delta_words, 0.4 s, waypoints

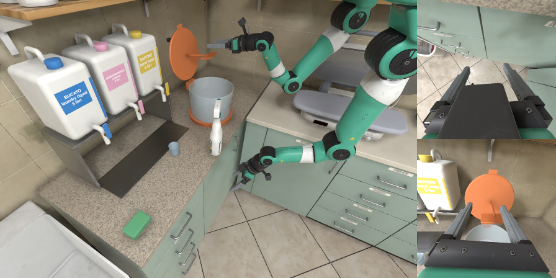R 29 299 987, -82 19 54, 55 0 84, 66. L 124 790 558, -47 88 11, 23 0 97, 80. Base. Camera 1618, 0 68 74, 100 -1 0

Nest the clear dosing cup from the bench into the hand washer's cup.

R right 0 B511530503
